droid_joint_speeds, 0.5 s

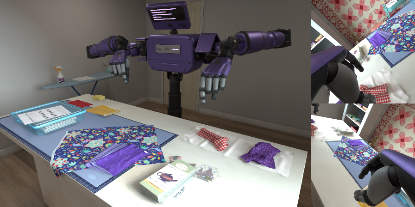R joints 89 45 -73 134 65 -75 66, 582 -83 243, 0 18 -98, 88 46 8, 25, tips 26 46 218, 37 118 220, 2 76 129, -18 70 116, -38 68 104. L joints 35 104 -29 127 78 -52 37, 609 619 226, 7 1 -100, -100 3 -7, 66, tips 26 -19 217, 26 -145 219, 11 -77 130, -17 -71 115, -37 -68 105. Torso joints 506. Camera 1711 1101 591, -74 -59 -32, -62 79 -2

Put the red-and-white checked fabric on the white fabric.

[0.00, 0.00, 0.00, 0.00, 0.00, 0.00, 0.00, 0.85, 0.000, 0.000, 0.000, 0.000, 0.000, 0.000, 0.000, 0.000, 0.000, 0.000, 0.000, 0.000, 0.000, 0.000, 0.000, 0.11, 0.07, 0.05, 0.19, 0.02, -0.07, 0.16, 0.61, 0.000, 0.000, 0.000, 0.000, 0.000, 0.000, 0.000, 0.000, 0.000, 0.000, 0.000, 0.000, 0.000, 0.000, 0.000, 0.000]
